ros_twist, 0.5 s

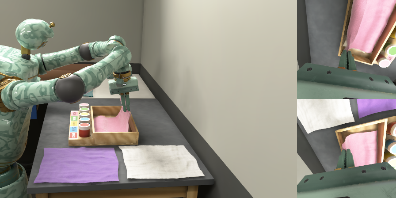R 588 -229 133, 16 0 -99, -99 0 -16, 3. L 591 -34 145, 16 0 -99, -99 1 -16, 3. Base. Camera 396 -1543 585, 20 93 -29, 98 -19 6

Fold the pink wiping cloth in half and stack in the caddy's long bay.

right_twist: {linear: {x: 0.035, y: -0.001, z: -0.031}, angular: {x: -0.01, y: 0.08, z: 0.00}}
right_gripper: {position: 0.002}
left_twist: {linear: {x: 0.034, y: 0.001, z: -0.032}, angular: {x: 0.01, y: 0.08, z: 0.00}}
left_gripper: {position: 0.002}
cmd_vel: {linear: {x: 0.000, y: 0.000}, angular: {z: 0.000}}
